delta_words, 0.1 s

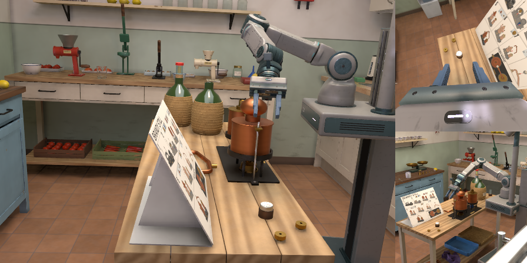R 215 215 1090, -10 71 -70, -99 1 16, 53. Base. Camera 1231, 1 25 97, 100 -5 0

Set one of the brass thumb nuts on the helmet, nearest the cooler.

R right 2 down 31 near 53 cw 4 tipleft 1 B500500500
